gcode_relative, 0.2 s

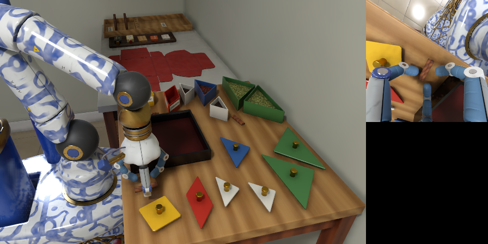R 219 -153 878, 0 0 -100, -1 100 0, 37, tips 0 -27 133, 23 13 132, -23 13 132. Base. Camera 208 -649 1384, 18 81 -56, 97 -23 -2

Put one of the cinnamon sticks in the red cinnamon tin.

G91 G1 X1.2 Y-0.2 Z-13.8 A0.1 B-0.2 C-0.2 S37.4
